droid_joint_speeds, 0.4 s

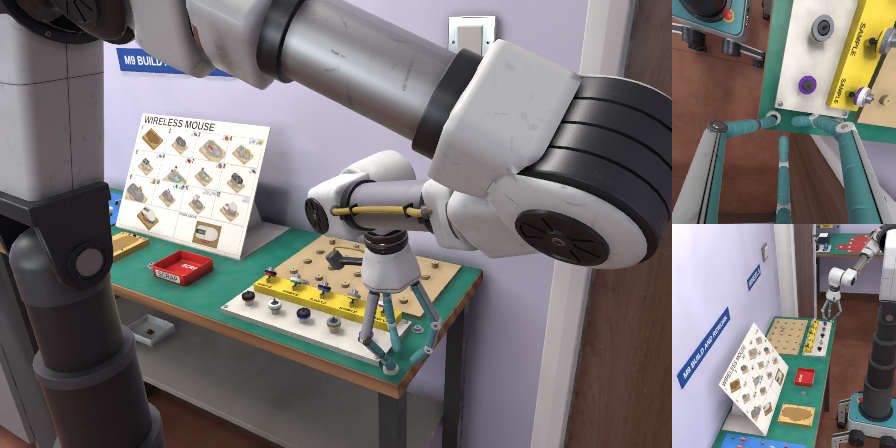R joints 22 70 -74 134 31 -72 87, 331 -286 19, 13 -3 -99, 96 -26 14, 27, tips 0 -20 199, 17 10 200, -18 10 200. Torso joints 486. Camera -268 -622 545, 73 55 -40, 58 -81 -5

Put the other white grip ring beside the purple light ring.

[0.12, 0.05, 0.16, 0.10, 0.54, -0.16, 0.20, 0.84, 0.000, 0.000, 0.000, 0.000, 0.000, 0.000, 0.000, 0.000, 0.000, 0.000]
